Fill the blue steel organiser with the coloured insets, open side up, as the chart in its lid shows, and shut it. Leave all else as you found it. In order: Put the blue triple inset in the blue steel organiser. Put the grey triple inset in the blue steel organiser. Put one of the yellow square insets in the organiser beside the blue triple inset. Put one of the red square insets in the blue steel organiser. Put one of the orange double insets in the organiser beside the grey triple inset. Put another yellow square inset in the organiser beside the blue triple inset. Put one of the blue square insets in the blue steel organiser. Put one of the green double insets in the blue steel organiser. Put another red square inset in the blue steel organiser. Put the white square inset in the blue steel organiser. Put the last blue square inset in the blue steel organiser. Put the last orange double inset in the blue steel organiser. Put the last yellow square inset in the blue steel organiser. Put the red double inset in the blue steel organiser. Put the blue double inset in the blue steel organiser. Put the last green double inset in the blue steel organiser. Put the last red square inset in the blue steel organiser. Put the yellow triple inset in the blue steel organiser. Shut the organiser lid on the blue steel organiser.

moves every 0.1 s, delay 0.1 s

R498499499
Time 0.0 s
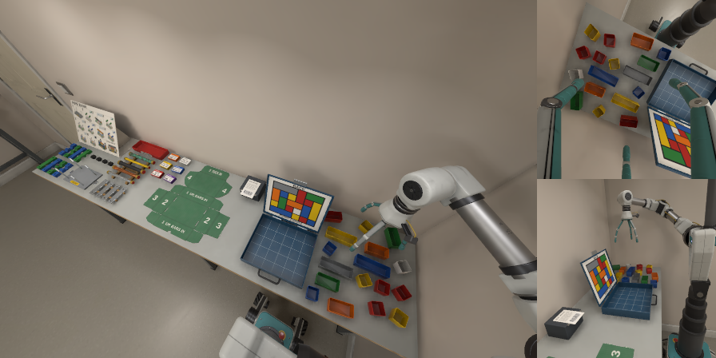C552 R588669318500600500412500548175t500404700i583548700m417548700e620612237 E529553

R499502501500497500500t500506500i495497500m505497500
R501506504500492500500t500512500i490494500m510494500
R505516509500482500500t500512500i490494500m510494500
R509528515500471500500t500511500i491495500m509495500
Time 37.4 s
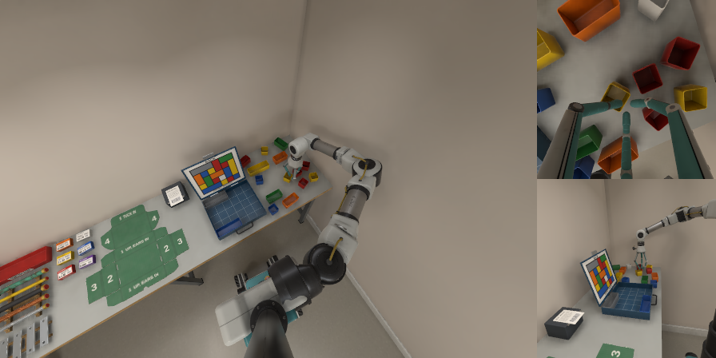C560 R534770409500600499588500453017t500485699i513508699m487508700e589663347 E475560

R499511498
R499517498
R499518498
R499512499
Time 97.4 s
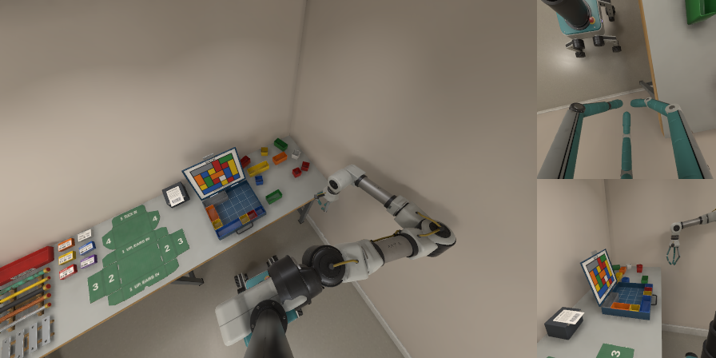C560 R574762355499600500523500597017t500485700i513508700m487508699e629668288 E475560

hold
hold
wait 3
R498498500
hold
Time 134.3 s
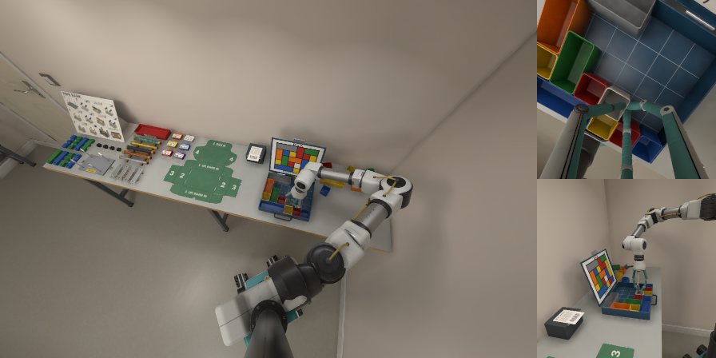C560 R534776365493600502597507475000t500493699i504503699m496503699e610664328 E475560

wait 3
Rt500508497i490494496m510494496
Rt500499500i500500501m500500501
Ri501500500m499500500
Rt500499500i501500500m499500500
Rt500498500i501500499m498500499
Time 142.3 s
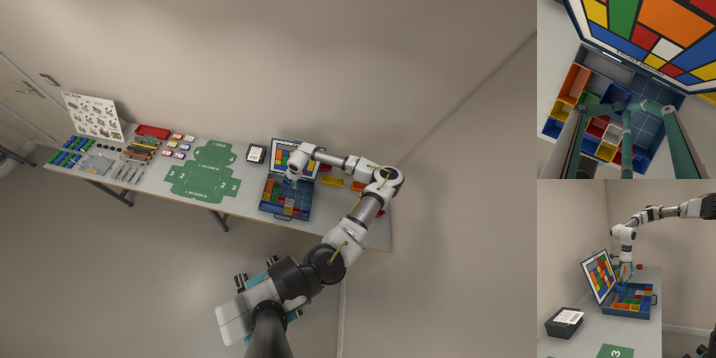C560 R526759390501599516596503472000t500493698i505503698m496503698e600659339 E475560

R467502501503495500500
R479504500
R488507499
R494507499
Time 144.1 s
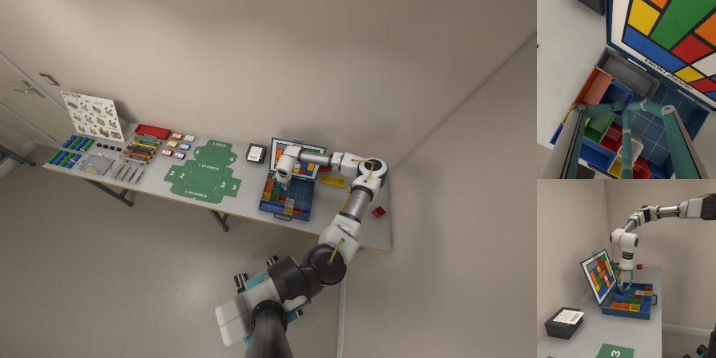C560 R517765391501598519597503478000t500492699i504503698m496503698e592660345 E475560

R499503497
R500503498499500500500
R500506501496500501500
R501509504493500502500
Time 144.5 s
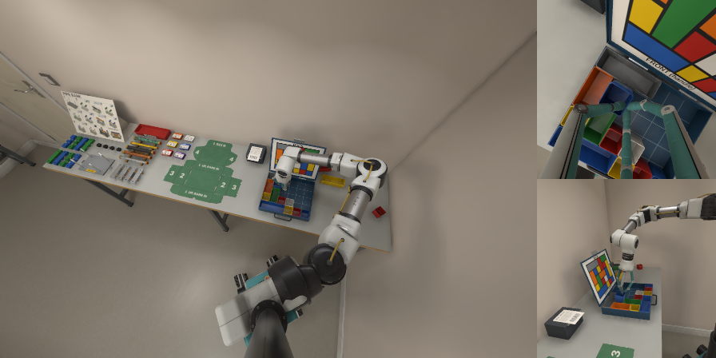C560 R517767391501598519597503478000t500492699i504503698m496503698e592661346 E475560

R500507504493500502500
R500504502
hold
hold
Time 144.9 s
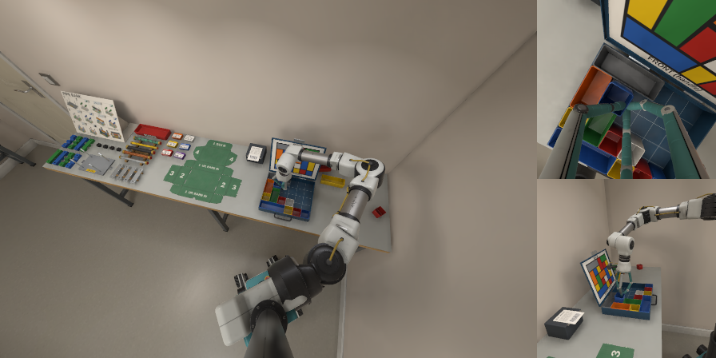C560 R517769392499599512597503478000t500492699i504503698m496503698e591662346 E475560

hold
hold
R500507501495500501500
R500514503490500502500
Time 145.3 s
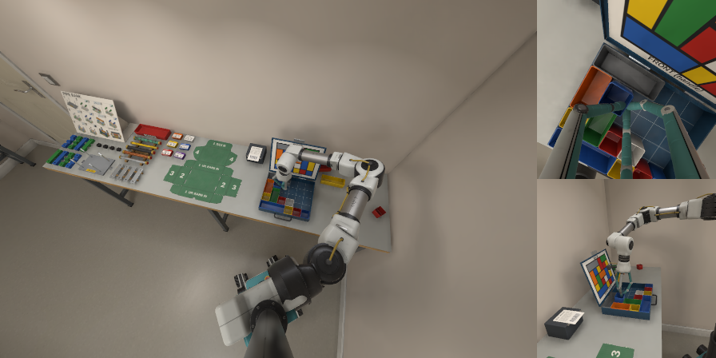C560 R517770392499599511597504478000t500492699i504503698m496503698e591663346 E475560

R499518504491500502500
R498516504
R497511501498500501500
R498506499
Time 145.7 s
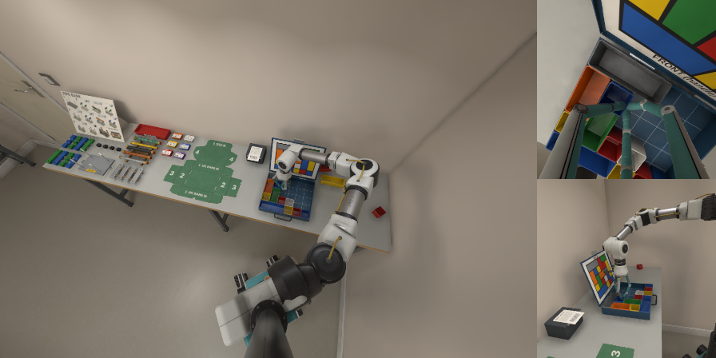C560 R517775393497600503597503477000t500492699i504503698m496503698e588666348 E475560

R498503499
R499501499
hold
hold
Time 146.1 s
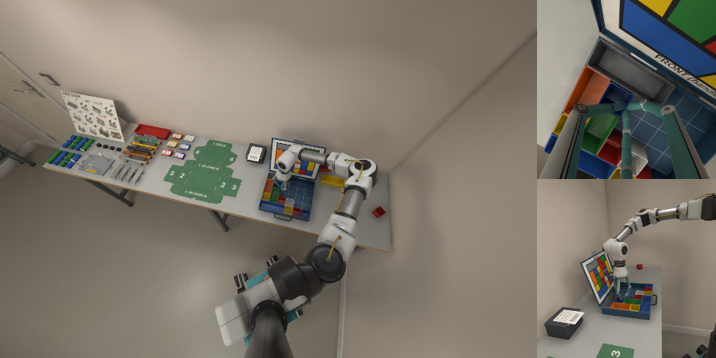C560 R516776393497600503597504477000t500492699i504503698m496503698e587666348 E475560

Rt500511496i488492494m512489494
Rt500504499i496497498m504496498
Rt500499500i501500500m499500500
Rt500499500i501500500m499501500
Rt500498500i501500500m498500500
Rt500498500i502501500m498500500
Rt500495500i505502500m494502500
Rt500496500i507503500m493503500
Ri505502501
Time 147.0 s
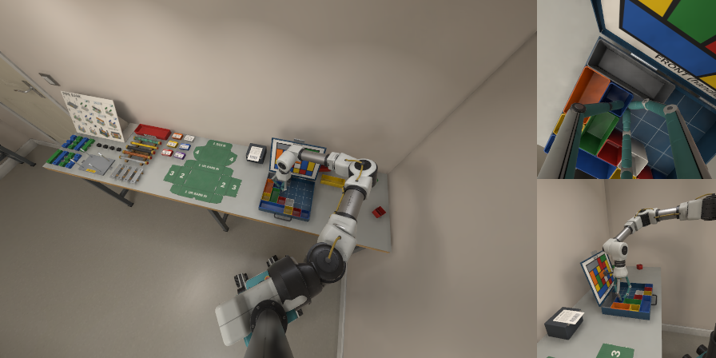C560 R516777393497600503597504477010t500487699i509506698m491506699e587666348 E475560

hold
R500498498m499500501
R501494498m500500501
R502487498
R501474498e507490496
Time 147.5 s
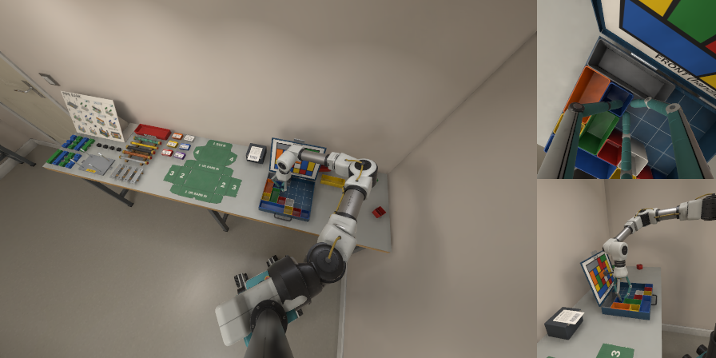C560 R517776393497600503597504477017t500485699i513508699m487507700e588666348 E475560

R504465498500501500500e512485493
R522466494500508500500
R545475490499516500500
R566486486499523500500
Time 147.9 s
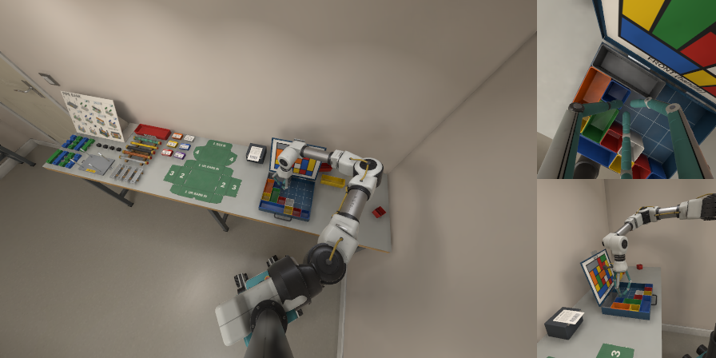C560 R521766392497600503596504473017t500485699i513508699m487507700e595661343 E475560

R576493485499526500500
R580497484499528499500
R581498484499529499500
R582499484499529499500
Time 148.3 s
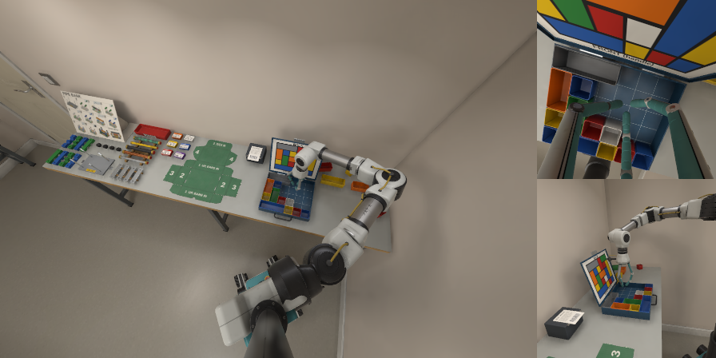C560 R544764388498600503585504447017t500485699i513508699m487507700e610662328 E475560

R582499484499529499500
R582499485499529499500
R582499488499529499500
R583498494499529499500
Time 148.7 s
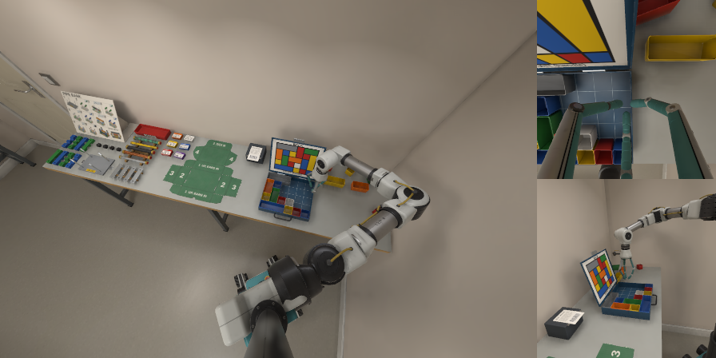C560 R570764384499600502563502423017t500485699i513508699m487507700e621662311 E475560

R583498501499530499500
R582498509499530500500
R581499516500529500500
R580498521500529500500
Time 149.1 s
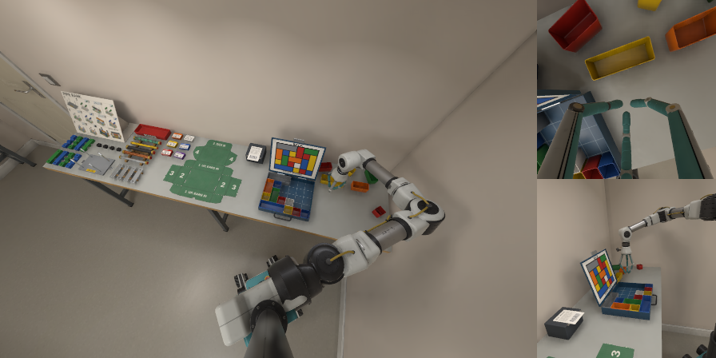C560 R596764385499600501535501406017t500485699i513508699m487507700e624662304 E475560

R580498523500529499500
R579498524500529499500
R576498524500528499500
R568499521500526499500
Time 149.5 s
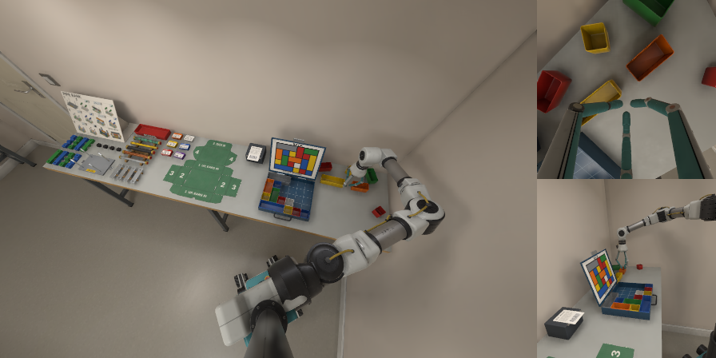C560 R619764392499600500507500400017t500485699i513508699m487507700e623662306 E475560

R556501517500522499500
R539503511500516499500
R525505507
R514507503501504499500e490504518
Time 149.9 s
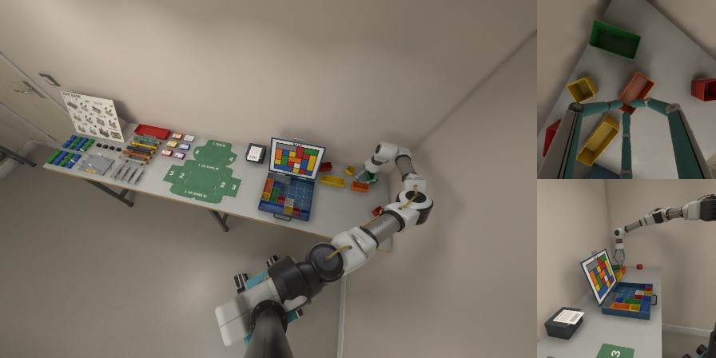C560 R639765398499600499480499402017t500485699i513508699m487507700e618664315 E475560

R507509501e491504515
R503511499e493503512
R500511498
R499507498
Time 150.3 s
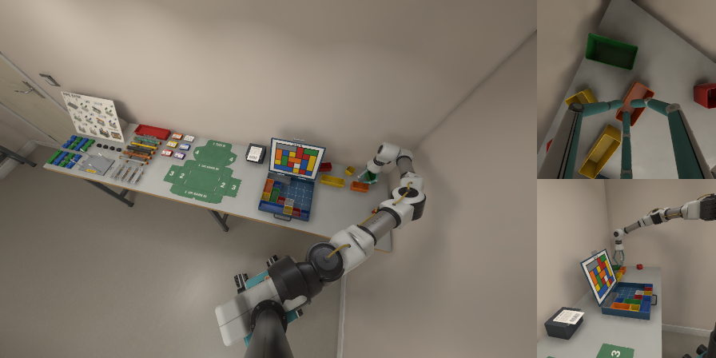C560 R642770399500600500478500402017t500485699i513508699m487507700e616665318 E475560

hold
hold
hold
hold
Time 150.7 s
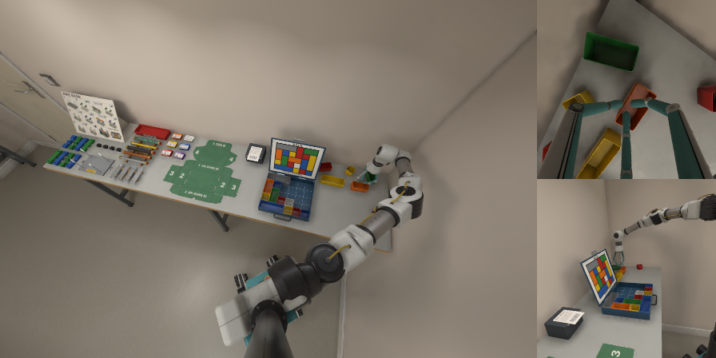C560 R643771400500600500478500402017t500485699i513508699m487507700e616665319 E475560

R498504497500501500500
R498510497
R498515497
R498516497
R498511497
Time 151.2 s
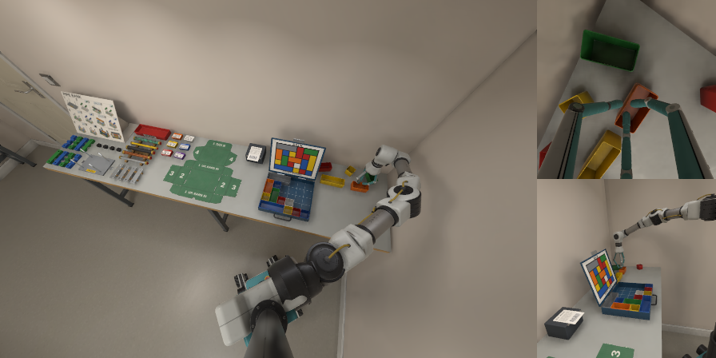C560 R642775400500600500478500403017t500485699i513508699m487507700e615666321 E475560

hold
hold
hold
hold
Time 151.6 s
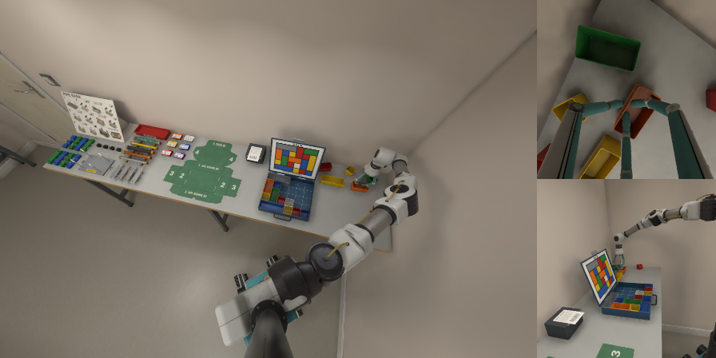C560 R643778400500600500478500403017t500485699i513508699m487507700e614667321 E475560

Rt500504501i497498501m505497500
hold
Rt500504500i496497500m505497500
Rt500506500i495497500m505497500
Rt500506500i495497500m505497500
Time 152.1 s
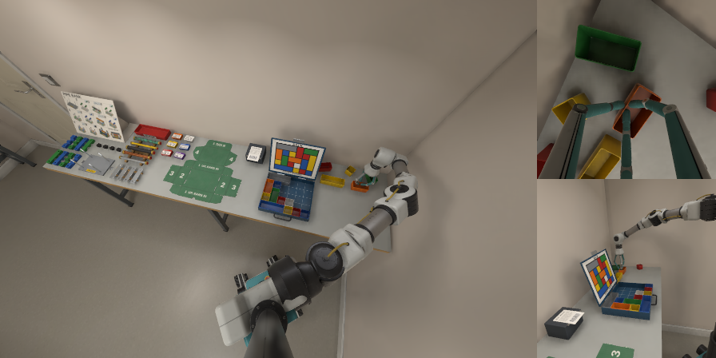C560 R643778400500600500478500403006t500490700i509505700m493504700e614667321 E475560

Rt500500499i495497500m501499500
Rt500503499i497498499m503498499
Rt500510496i491494495m510493495
Rt500517494i485490492m518489491
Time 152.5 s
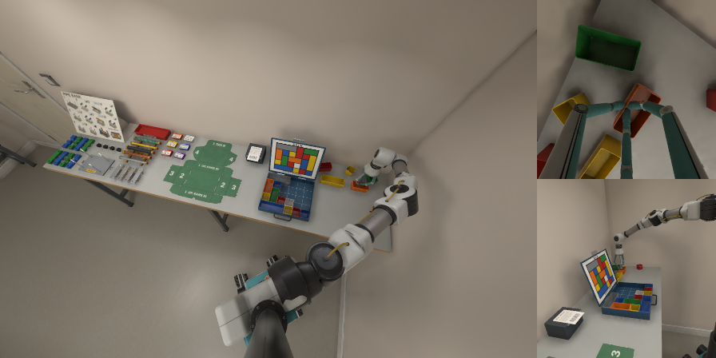C560 R643778400500600500478500403001t500492700i505504700m495504700e614667321 E475560

Rt500519492i481487490m521486489
R498492497t500518493
R498482497m519486490
R498464497i480488490m520487490
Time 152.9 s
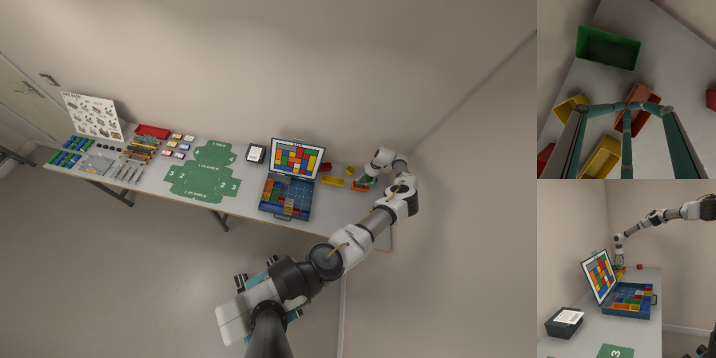C560 R643777400500600500478500403000t500493699i505504699m496504699e614667321 E475560

R497444496
R485441492
R463455484499500500500
R441474477
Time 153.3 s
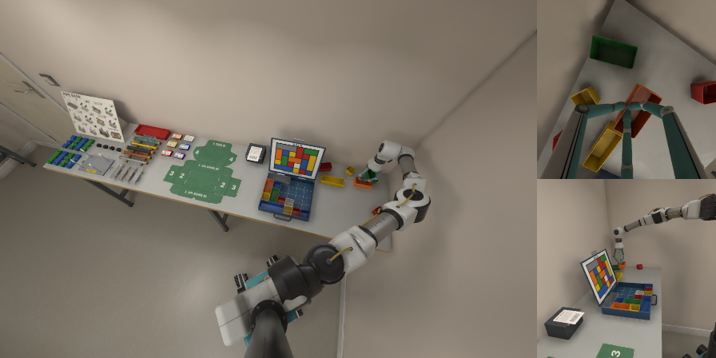C560 R638761398500600501478500403000t500493699i504504699m496504699e620663312 E475560

R427488474498501500500
R420494472
R417497471
R416498471
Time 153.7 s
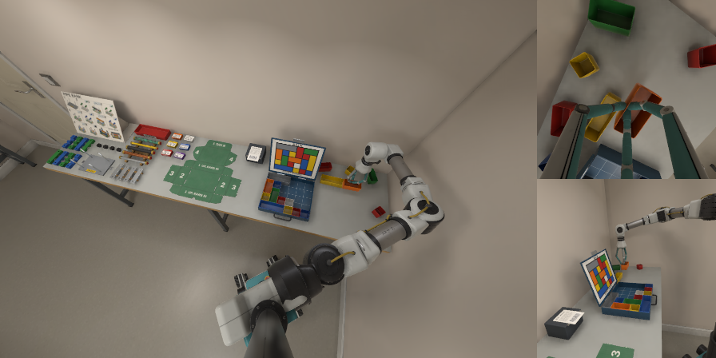C560 R615758390500600499477499403000t500493699i504504699m496504699e624662304 E475560

R415498473499500501500
R415498477
R414498482498500501500
R413499488
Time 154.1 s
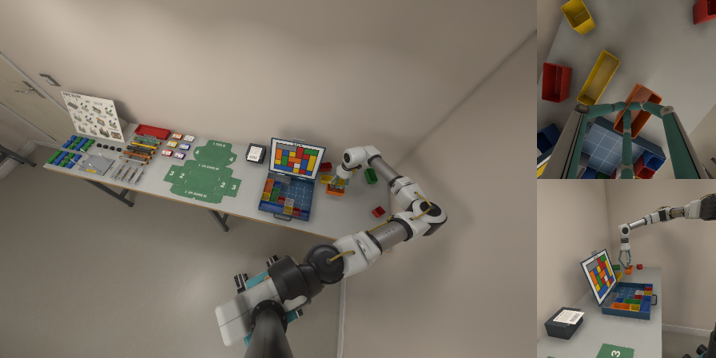C560 R591758384500600499477499403000t500493699i504504699m496504699e624662304 E475560

R413499495498501501500
R413499499
R413498503
R413498504e465499553
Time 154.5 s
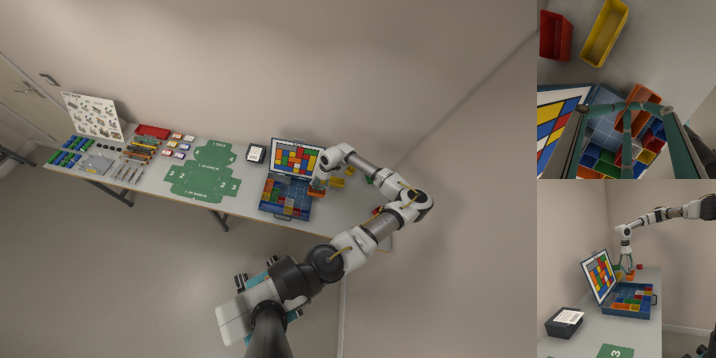C560 R560758383500600497476497403000t500493699i504504699m496504699e616662319 E475560

R413499504499500501500e460497553
R421499504
R434500503
R451501502
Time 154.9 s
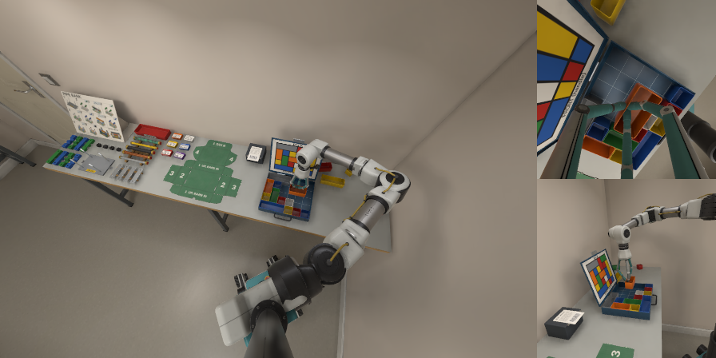C560 R535759384500600496476496403000t500493699i504504699m496504699e604661335 E475560

R466503500
R479506500
R489509499
R496508499
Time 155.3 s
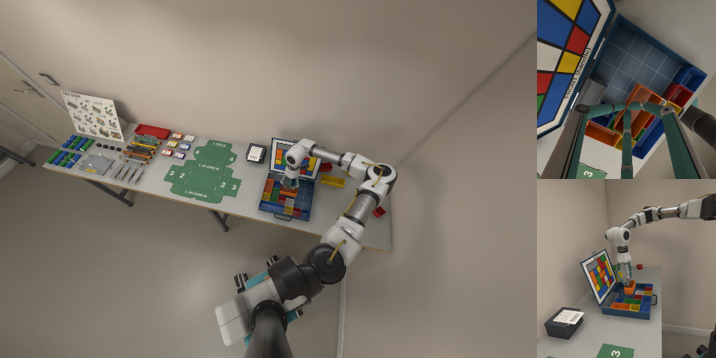C560 R527761385499600496476496403000t500493699i504504699m496504699e598662340 E475560

hold
R499502499
hold
hold
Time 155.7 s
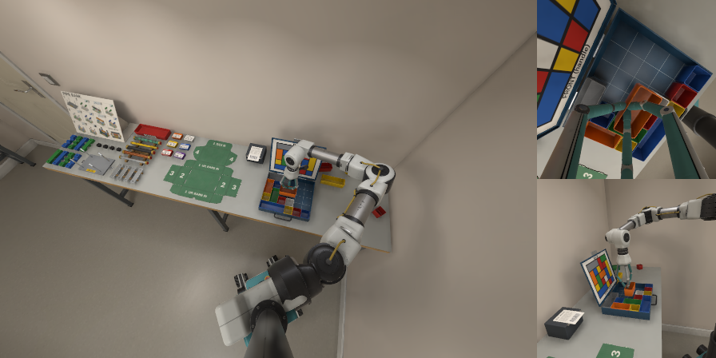C560 R526762385499600496476496403000t500493699i504504699m496504699e598662341 E475560

hold
R500498498
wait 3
R500502498
R501505498500500499500
R501509498
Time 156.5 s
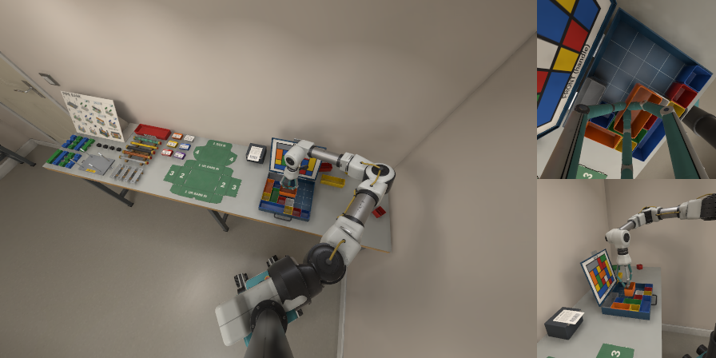C560 R527763385499600496476496403000t500493699i504504699m496504699e598663341 E475560

R500510498
R500513498
R500516498
R499519498
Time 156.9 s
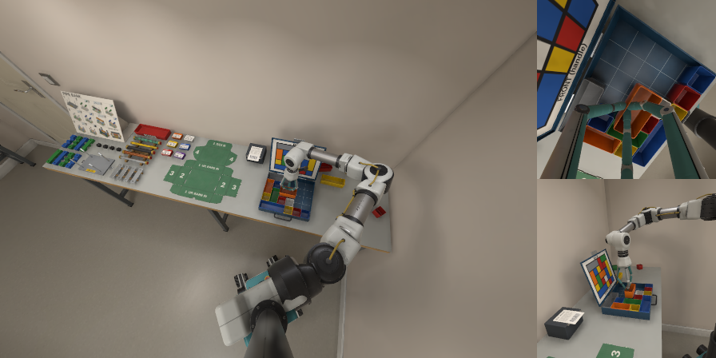C560 R527767385500600496476496403000t500493699i504504699m496504699e597664342 E475560

R498520498
R497519497
R497517496
R497512497
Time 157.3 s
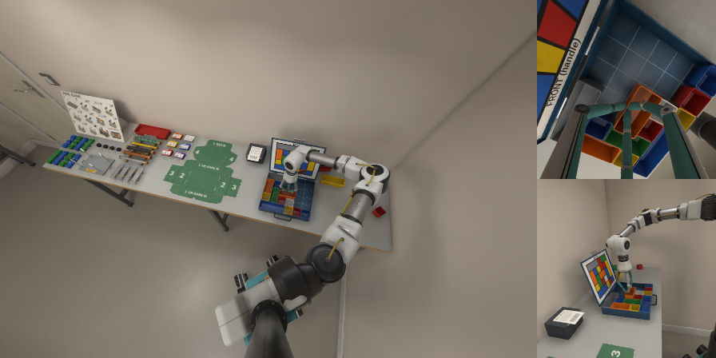C560 R527773384500600496476496403000t500493699i504504699m496504699e595666343 E475560

R497508497
R498504498
R499502498
hold
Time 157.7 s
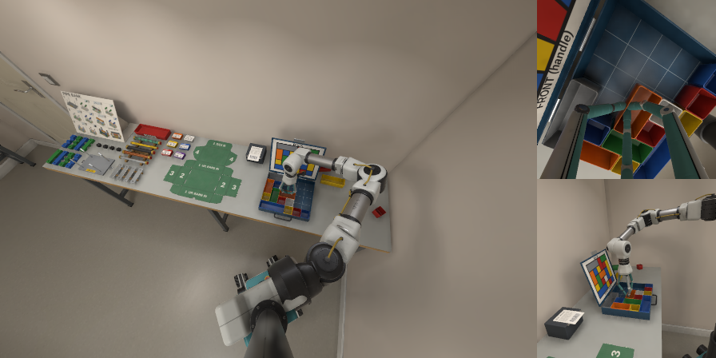C560 R526776384500600496476496403000t500493699i504504699m496504699e594667343 E475560

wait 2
Rt500513495i485490493m515489493
Rt500504499i495497498m505496498
Rt500499500i501500500m499500500
Rt500499500i501501500m499501500
Rt500499500i501501500m498501500
Rt500498500i502501500m498501500
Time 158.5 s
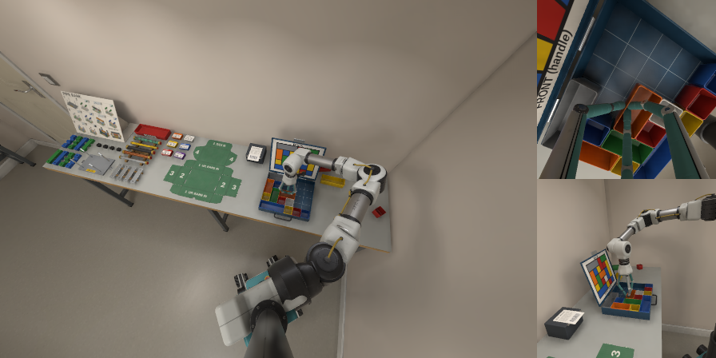C560 R526777384500600496476496403004t500491699i506505700m494505700e594667343 E475560

Rt500495500i505502500m494503500
Rt500494500i506502500m493503500
Rt500496500m495502500
Rm498500500
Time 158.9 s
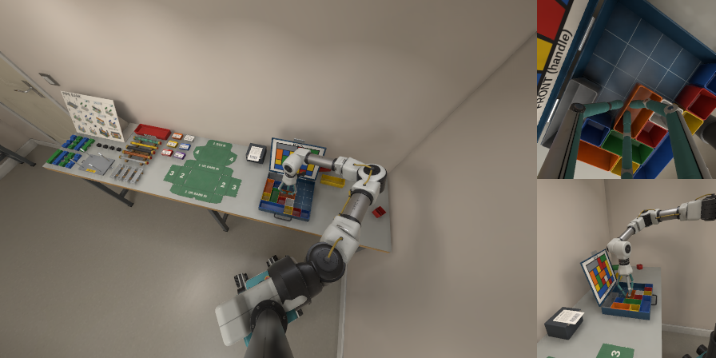C560 R526777384500600496476496403016t500485700i512508700m488508700e594667343 E475560

Ri501500500
R499494498
R499487497e503495498
R499474497e506490496
R503464498500501500500e511488492
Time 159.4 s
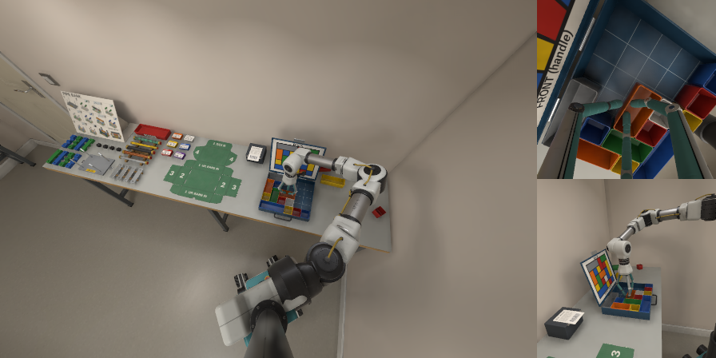C560 R526775384500600496476496403017t500485699i513508700m487508700e595666343 E475560

R524466502502506499500e524487481
R548473506504512499500
R569484510505517498500
R580492512506520498500
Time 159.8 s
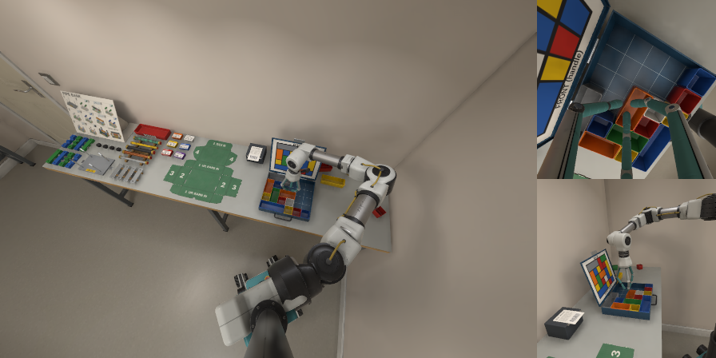C560 R535765385500600499468499405017t500485699i513508700m487508700e605662335 E475560

R585497513506520497500
R586498514506520497500
R587498514505519497500
R587499514505518497500
